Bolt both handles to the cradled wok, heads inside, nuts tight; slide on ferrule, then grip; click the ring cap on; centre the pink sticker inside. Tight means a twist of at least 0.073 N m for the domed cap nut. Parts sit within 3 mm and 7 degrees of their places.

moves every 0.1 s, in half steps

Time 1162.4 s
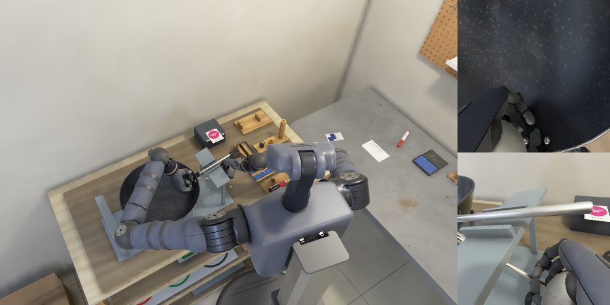C552 R493853484446577467449500586000t517542605i519556607m507545563r489543556l478542551e613812476 L466833467575554539520426564003t518466606i518439608m506456574r490460566l479461560e419796388

R500500500543528526500
R500500500545530527500
R500502500543528526500 L501498498
R500504500538524522500
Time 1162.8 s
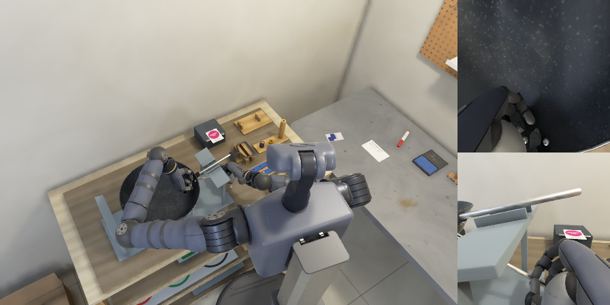C552 R493852485428570504470464588000t517542605i519556607m507545563r489543556l478542551e615832454 L466833467575553539517428567003t518466606i518439608m506456574r490460566l479461560e420796388

R500504500537524521500e481558391
R500504500535524520500
R501504498523516513500 L502502501
R499500497511506505500
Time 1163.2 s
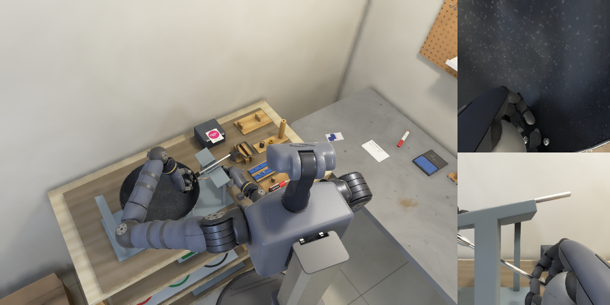C552 R492852486423556529488442581000t517542605i519556607m507545563r489543556l478542551e611841434 L466833467575553539517428567003t518466606i518439608m506456574r490460566l479461560e420796388

L504502502
hold
hold
hold
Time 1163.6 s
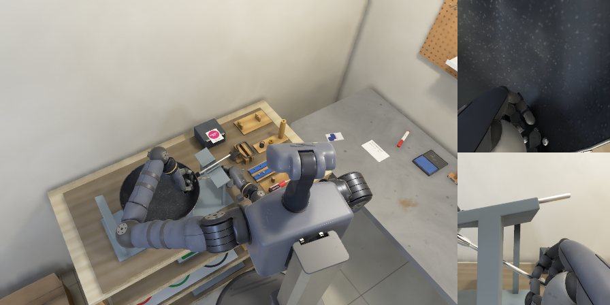C552 R492852486422555531489441580000t517542605i519556607m507545563r489543556l478542551e611842433 L467833468575553539517428567003t518466606i518439608m506456574r490460566l479461560e420796389

Lt499501500
hold
hold
L502500501
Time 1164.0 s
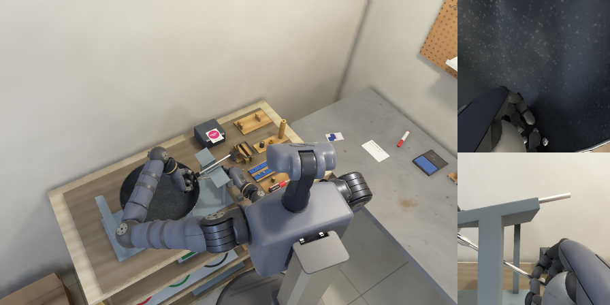C552 R492852486422555531489441580000t517542605i519556607m507545563r489543556l478542551e611842433 L467833468575553539517428567004t517467606i518439607m506456574r490460566l479461560e420796389

hold
Lt500501501
Li499500501
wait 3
R499498497 L503500499
hold
hold
Lt500498500i500503500
Lt500495500i500505500
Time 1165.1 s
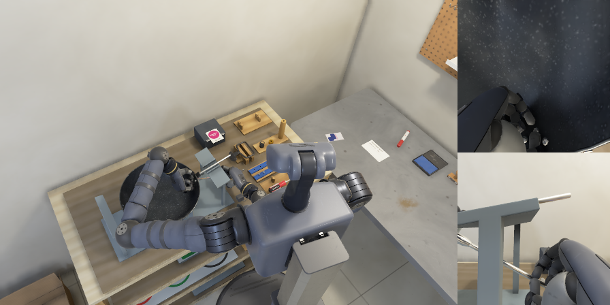C552 R492852486422555531489441580000t517542605i519556607m507545563r489543556l478542551e611842433 L467833467575554539517428567002t517466606i518441608m506456574r490460566l479461560e420796388

hold
Lt500502500i500505500
Li501505500
Lt500502499i500501499
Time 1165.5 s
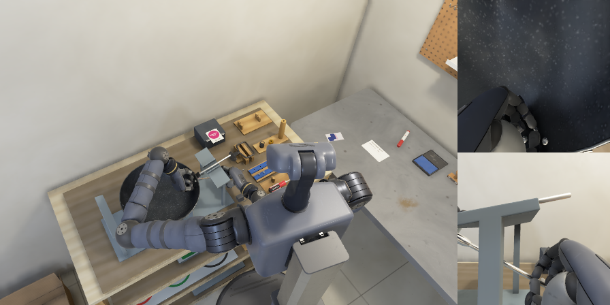C552 R492852486422555531489441580000t517542605i519556607m507545563r489543556l478542551e611842433 L467833467575554539517428567000t517466606i519446608m506456574r490460566l479461560e420796388

R501500498 Lt501498499i501502498m500500498r500500499l500500498
Lt501495498i501502497m500500497r500500497l501500497
Lt501496499m500500497
Lt500496499i500504498m500500497r500500497l501499497
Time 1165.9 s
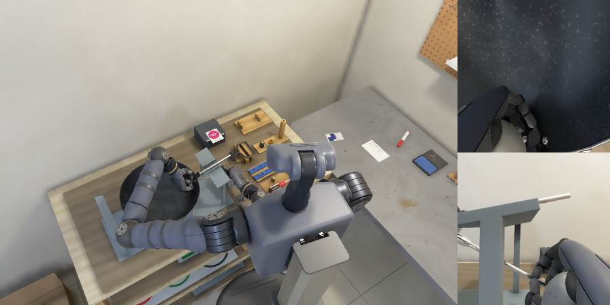C552 R492852485422555531489441580000t517542605i519556607m507545563r489543556l478542551e611842433 L467833468575553539517428567000t518465605i519445607m506456571r490460563l479461557e420796389

Lm500500497r500500497
Lm500500497l500500498
R500498500 Lm500500497r500500497l500500498
hold
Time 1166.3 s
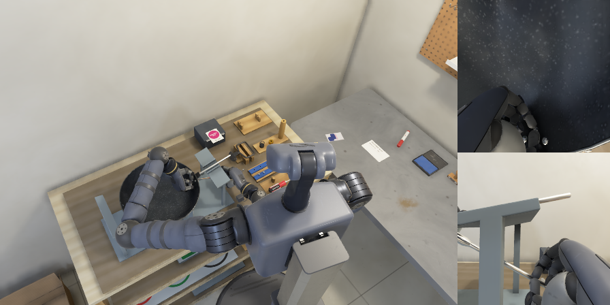C552 R492852485422555531489441580000t517542605i519556607m507545563r489543556l478542551e611842433 L467833467575553539517428567000t517465606i519446608m507456567r491460560l479460554e420796388

Lm500500497r500499497l500499498
R500500500498500499500 L502500501502500501500
R500498500489494495500 L502502501523512513500m500500497r499499498l500499498
R499496502477486487500 L500502500549528527500
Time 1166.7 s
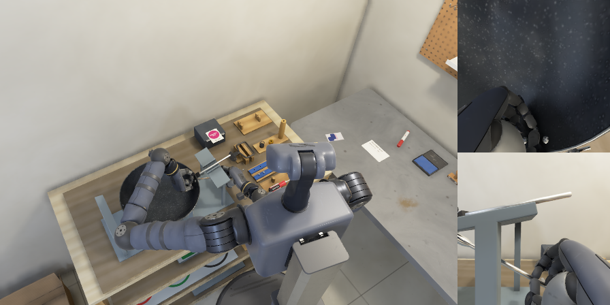C552 R492852485423559525485446583000t517542605i519556607m507545563r489543556l478542551e611841435 L467833468574553541526422556000t517465606i519446608m507456564r490459557l479459552e419796387

R499496502471480482500 L501504498563538535500
R498498499469480482500 L500504500565540536500m500499499r500499499l500499499
R498498499467480481500 L500502500565540536500
R500498500467480481500e507438597 L500502500564540533500
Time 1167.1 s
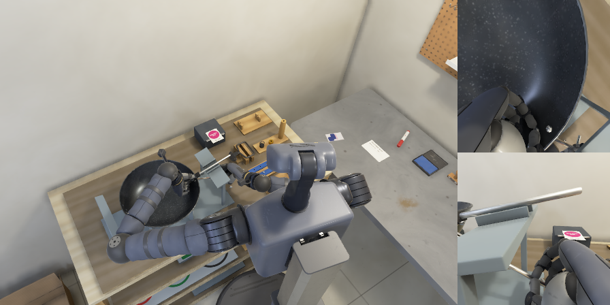C552 R492853485431572499467469589000t517542605i519556607m507545563r489543556l478542551e614832453 L466834468573552545557418503000t518465606i519446608m507455563r490458556l478458551e417792374

R500496500467480481500 L502502501545528522500
R499498502467480481500
R497498501467480481500
R499498502469480482500 L502500501500498500500
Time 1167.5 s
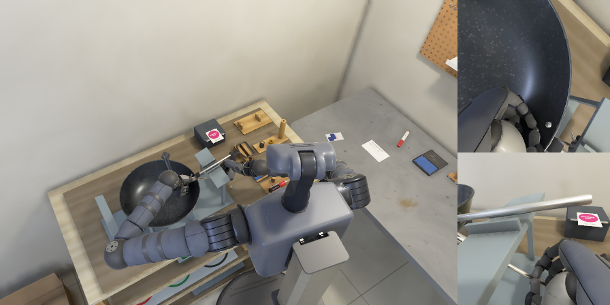C552 R493853484443577472451496587000t517542605i519556607m507545563r489543556l478542551e614818471 L466834468573551545563423487000t517465606i519446608m507455563r490458556l478458551e416789368

R499498502469480482500
R499498502467480481500
R500498500467480481500 L502500501
R499498502467480481500
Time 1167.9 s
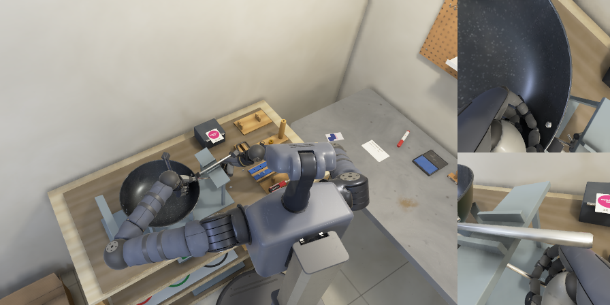C552 R494853483460575446440523577000t517542605i519556607m507545563r489543556l478542551e609805481 L466834468573551546563423487000t517465606i519446608m507455563r490458556l478458551e416789368

R499498502467482481500
R497498501468482483500
R498498499468480483500
R498498499469480482500
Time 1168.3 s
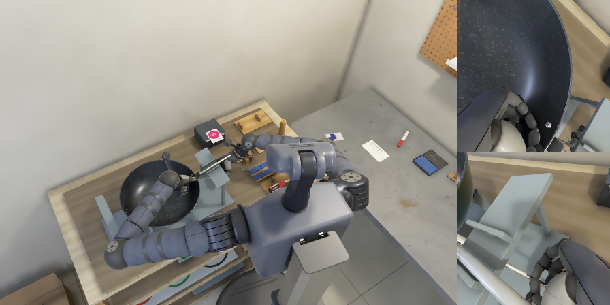C552 R494852483479563425435548559000t517542605i519556607m507545563r489543556l478542551e600801484 L466834468573551546563423487000t517465606i519446608m507455563r490458556l478458551e416789368

R498498499469480482500
R498498499469480482500
R498500499467480481500
R498500499469482482500
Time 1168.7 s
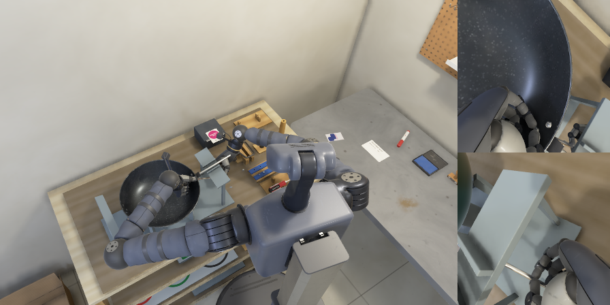C552 R495852483499545411436569535000t517542605i519556607m507545563r489543556l478542551e585800483 L466834468573551546563423487000t517465606i519446608m507455563r490458556l478458551e416789368

R498498499479488488500
hold
hold
hold
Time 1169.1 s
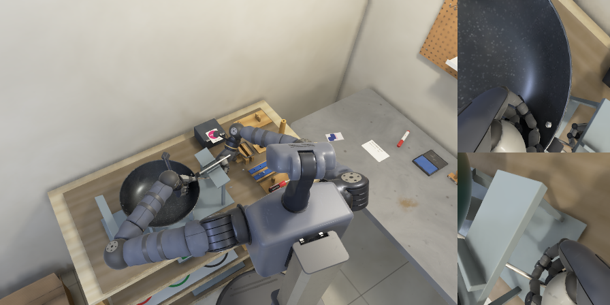C552 R495851483504539408437573528000t517542605i519556607m507545563r489543556l478542551e577799482 L466834468572551546563423487000t517465606i519446608m507455563r490458556l478458551e416789368

R499500497
Li501504498r500499500
Lt500498499i500502499
R502502501 L502500501498500499500t500501500i500499500r500501500
L500500500481488489500t500502500i500498500r500501500
L501498498457474478500t500504501i500496500e503512543
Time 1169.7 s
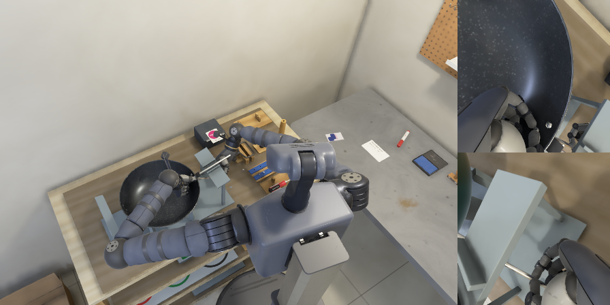C552 R495851483504539408437573528000t517542605i519556607m507545563r489543556l478542551e577799482 L466834468573551546560420494000t517465606i519445607m507455563r490458556l478458551e416790370

R502502501515508507500 L501496498450472475500t500502500
R502502501530520516500e586502519 L500498500454474475500i499496500m500501504r500501502l500501501
R505500498538526524500 L503498499458476477500t500499500m500502507r500501506l501502506
R506498496541526525500 L503496499459476479500m500502507r500501505l500501504
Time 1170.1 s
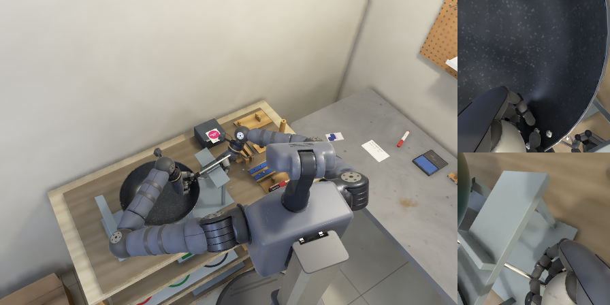C552 R495852483489555417435559548000t517542605i519556607m507545563r489543556l478542551e591799484 L466833467574553542542415534004t517467606i518440608m507456566r490459558l478460553e417793380

R502498496541526525500 L500498500457474478500m500500506l500501503
R499498497541526525500e567490506 L499500502455474478500m500500502r500500502l500500502
R500500496541526525500 L500500500461478480500m500500502r500500502
R502498496541524525500 L500498500479488488500m500500502r500500502
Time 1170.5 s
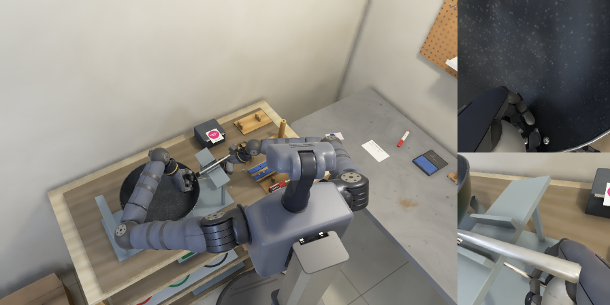C552 R494853484463573443439527574000t517542605i519556607m507545563r489543556l478542551e607799485 L466833467575554539519426565003t517467606i518440608m507457571r490460563l478460557e419796388

R501498494539524524500e540564459 Lr500500502l500500502
R500498496538524524500e533598432 Lr500500502
R499500497539526524500e525616406 L501500498500500500500m499499501r500500502
R500502500545528527500 Ll501500501
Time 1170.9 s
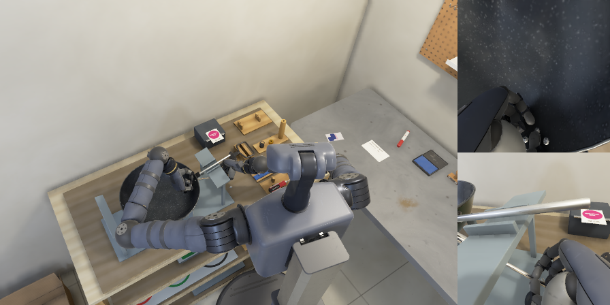C552 R493853484442577473451494587000t517542605i519556607m507545563r489543556l478542551e614817472 L466833467575554539517428567003t517467606i518439608m506457573r490460565l478460558e420796388

R500502500547530528500
R500502500543528526500 Lm500500501
R500502500538526522500 Ll500501501
R500502500535524520500
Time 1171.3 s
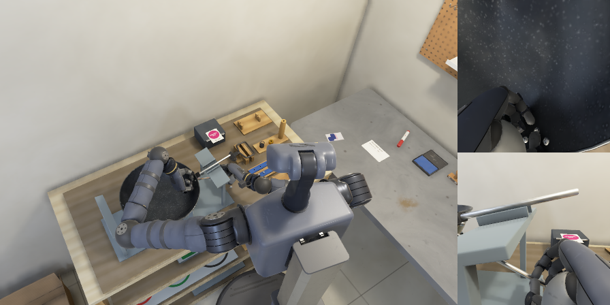C552 R493852485427567510474459587000t517542605i519556607m507545563r489543556l478542551e614835448 L467833467575554539517428567004t517467606i518439608m506457574r490460566l479461559e420796388

R500504500533522519500e474548387
R501506498528518517500
R499502497 L502502501
L503502503
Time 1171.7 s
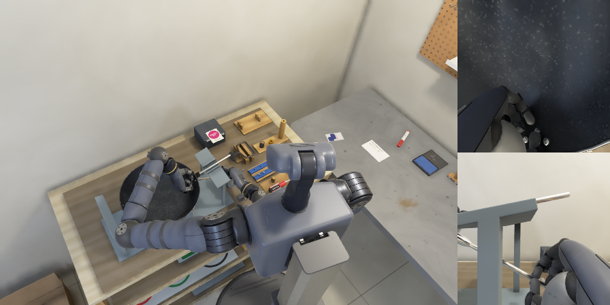C552 R492852485422555530489441580000t517542605i519556607m507545563r489543556l478542551e610843429 L467833467575554539517428567004t517467606i518439608m506457574r490460566l479461560e420796388

hold
L502500501
hold
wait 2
Lt500498500i500503500
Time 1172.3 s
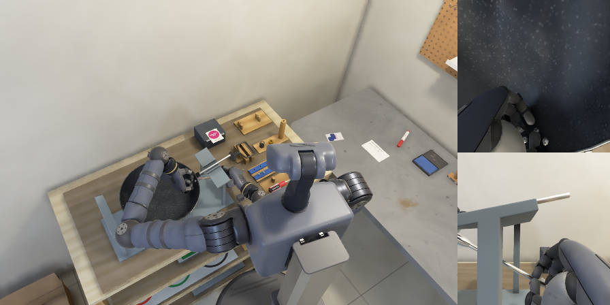C552 R492852486422555530489441580000t517542605i519556607m507545563r489543556l478542551e610843429 L467833467575554539517428567003t517466606i518439608m506457574r490460566l479461560e420796389

Lt500496500i500505500
L502500501
Lt501501500i501505500
Li501505500
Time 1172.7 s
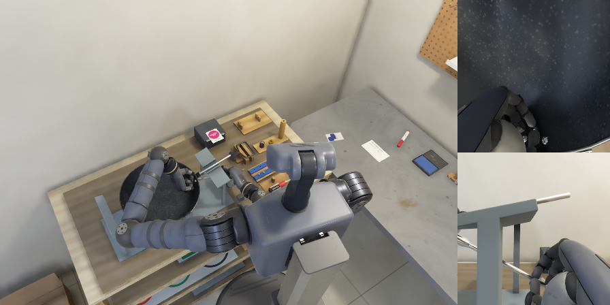C552 R492852486422555530489441580000t517542605i519556607m507545563r489543556l478542551e610843429 L467833468575554539517428567000t517464606i519444608m506457574r490460566l479461560e420796389

Li501505500
Lt500499500i500501499m500500499l500500499
Lt500495498i500502498m500500497r500500498l501500498
Lr500500497l501500497
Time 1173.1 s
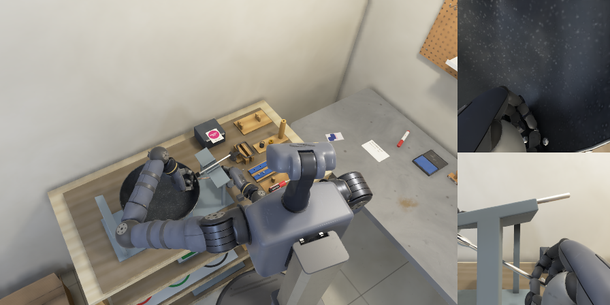C552 R492852486422555530489441580000t517542605i519556607m507545563r489543556l478542551e610843429 L467833467575554539517428567000t517465606i519446608m506457573r490460565l479461559e420796389

Lt501494498i501504498m500500497
Lm500500497r500500497l501500497
Lm500500497r500500497
Lm500500497l500500498
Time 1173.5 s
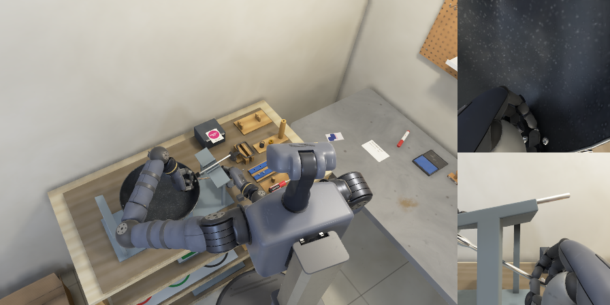C552 R492852486422555530489441580000t517542605i519556607m507545563r489543556l478542551e610843429 L467833467575554539517428567000t518465606i519446608m506457569r491460561l480461556e420796389

Lt500495498i500505497m500500497r500500497l500500498
hold
L500502500504502502500m500500497r499499497l500499498
R498498499494496495500 L500502500525514513500
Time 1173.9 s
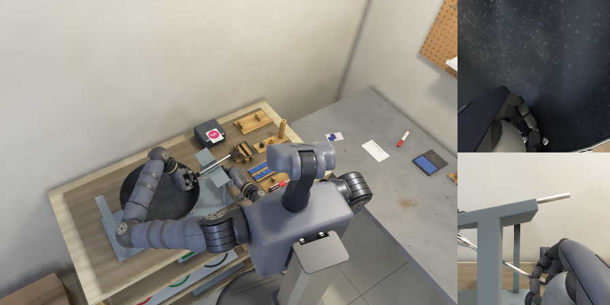C552 R492852486422555530489441580000t517542605i519556607m507545563r489543556l478542551e610843429 L467833467575554539518427566000t517465606i519446608m506456566r490460558l479461553e420796388

R498498499484490491500 L500504500551528527500
R498496499479486488500 L500504500564538533500m500499498r500499499l500499499
R498496499479486488500 L500504500567540537500
R498498499479486488500 L502504501567540537500
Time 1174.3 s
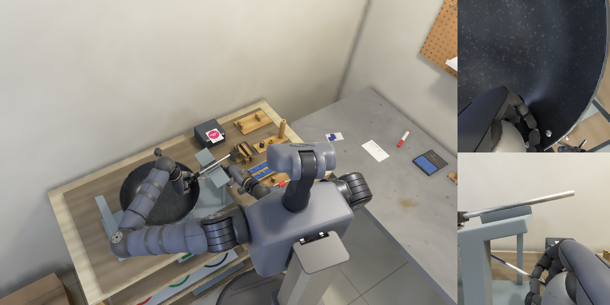C552 R492852485425564516478454586000t517542605i519556607m507545563r489543556l478542551e613839441 L466834468573553543548415523000t517465606i519446608m506456563r490459557l478459552e417793377

R498498499478486486500 L502502501564540533500m500499499r500499499l500499499
R498498499478486486500 L503500499543526522500
R500496500479486488500
R500496500479486488500 L504500502504502502500
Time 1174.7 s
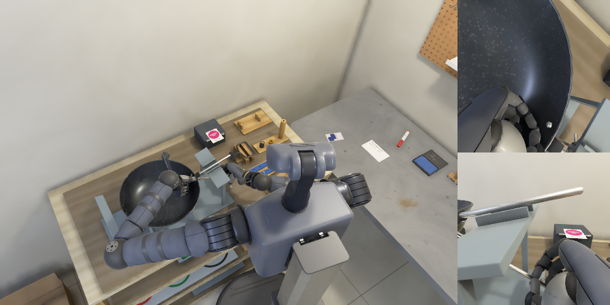C552 R493853484431572498466470589000t517542605i519556607m507545563r489543556l478542551e615831455 L466834468573551546562423487000t518465606i519446608m506455562r490458556l478458551e416789368

R500496500479488488500e499456561
R500498500486492492500
hold
R498498499
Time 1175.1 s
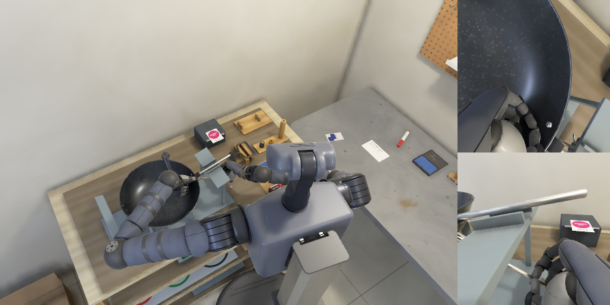C552 R493853484436575486459482589000t517542605i519556607m507545563r489543556l478542551e615825463 L466834468573551546563423487000t518465606i519446608m506455562r490458556l478458551e416789368

hold
R498498499500498500500
R497498501491494496500
R497498501481488489500
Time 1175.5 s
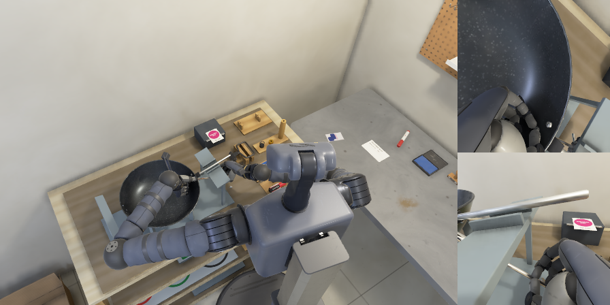C552 R493853484438576481456487589000t517542605i519556607m507545563r489543556l478542551e615824465 L466834468573551546563423487000t518465606i519446608m506455562r490458556l478458551e416789368

R497496501477486487500
R497496501475486487500
R497498501475484487500
R497496501476484485500
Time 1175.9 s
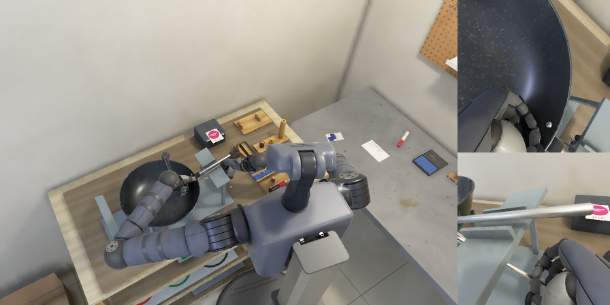C552 R493853483450577460446508584000t517542605i519556607m507545563r489543556l478542551e612813475 L466834468573551546563423487000t518465606i519446608m506455562r490458556l478458551e416789368

R497496501476486485500
R497496501475486487500
R497498501475484487500
R497496501477484487500
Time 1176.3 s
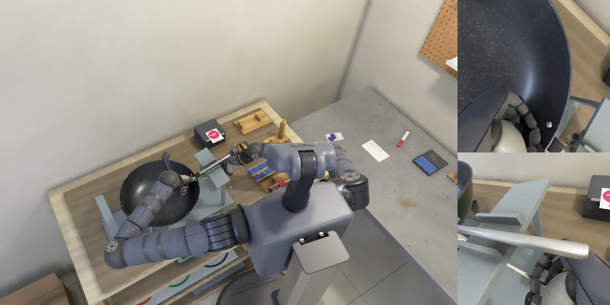C552 R494853483463573442439528574000t517542605i519556607m507545563r489543556l478542551e607805481 L466834468573551546563423487000t518465606i519446608m506455562r490458556l478458551e416789368

R497498501478486486500
R497498501476486485500
R497498501475484487500e458484510
R497498501475484487500
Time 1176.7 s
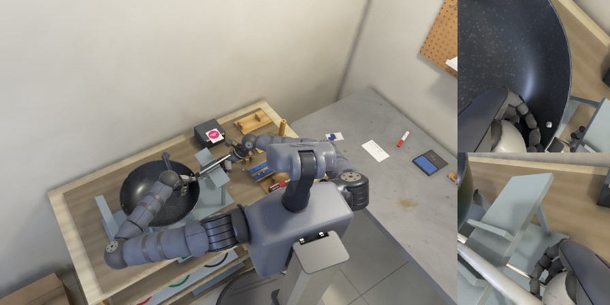C552 R494852483478564426435547560000t517542605i519556607m507545563r489543556l478542551e600802483 L466834468573551546563423487000t518465606i519446608m506455562r490458556l478458551e416789368

R497498501476486485500
R497498501476486485500
R497498501475484487500
R496500500475484487500
